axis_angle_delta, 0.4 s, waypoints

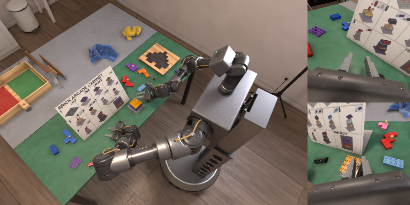R 527 37 89, 76 32 -57, 38 -92 0, 18. L 530 354 83, 79 23 -57, 28 -96 0, 37. Base. Camera 67 609 1297, 25 -43 -87, -84 -55 3

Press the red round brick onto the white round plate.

right position: 1.2 -14.1 -0.7; rotation: 0.65 -0.76 0.06 0.5; gripper: 3.5
left position: 0.0 0.0 0.0
base: 0.0 0.0 0.0
